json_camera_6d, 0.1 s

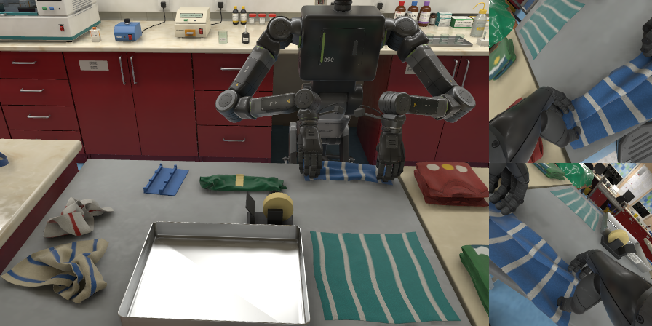R 224 18 1358, 0 86 51, 3 51 -86, 58, tips 15 10 124, 21 80 125, 4 86 125, -12 77 121, -27 80 109. L 434 25 1329, 4 65 76, 10 -76 65, 34, tips 15 -23 124, 21 -71 125, 4 -73 124, -13 -72 122, -27 -74 109. Base. Camera 1520, 0 -86 -51
{"right": {"position": [0.224, 0.018, 1.358], "rotation": [1.000, -0.017, 0.020, 0.026, 0.506, -0.862], "gripper": 0.058, "thumb": [0.015, 0.010, 0.124], "index": [0.021, 0.080, 0.125], "middle": [0.004, 0.086, 0.125], "ring": [-0.012, 0.077, 0.121], "little": [-0.027, 0.080, 0.109]}, "left": {"position": [0.434, 0.025, 1.329], "rotation": [-0.995, -0.049, 0.091, 0.097, -0.756, 0.647], "gripper": 0.034, "thumb": [0.015, -0.023, 0.124], "index": [0.021, -0.071, 0.125], "middle": [0.004, -0.073, 0.124], "ring": [-0.013, -0.072, 0.122], "little": [-0.027, -0.074, 0.109]}, "base": [0.000, 0.000, 0.000]}

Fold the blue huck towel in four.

{"right": {"position": [0.224, 0.021, 1.361], "rotation": [1.000, -0.015, 0.022, 0.026, 0.508, -0.861], "gripper": 0.056, "thumb": [0.015, 0.011, 0.124], "index": [0.021, 0.079, 0.125], "middle": [0.004, 0.086, 0.125], "ring": [-0.012, 0.077, 0.121], "little": [-0.027, 0.079, 0.109]}, "left": {"position": [0.435, 0.030, 1.330], "rotation": [-0.995, -0.041, 0.086, 0.090, -0.700, 0.708], "gripper": 0.025, "thumb": [0.016, -0.033, 0.122], "index": [0.021, -0.066, 0.124], "middle": [0.004, -0.071, 0.124], "ring": [-0.013, -0.068, 0.122], "little": [-0.027, -0.070, 0.109]}, "base": [0.000, 0.000, 0.000]}
